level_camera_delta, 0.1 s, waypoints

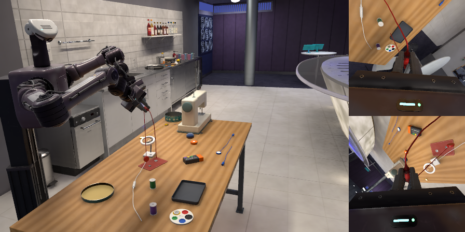R -147 346 1287, 48 64 60, -65 71 -25, 13. L -159 345 1327, 51 82 -26, 85 -41 34, 13. Base. Camera 1531, -1 29 96, 100 3 0

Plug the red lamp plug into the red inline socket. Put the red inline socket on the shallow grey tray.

R498500501502498501487 L499499499498501499487 B500499500
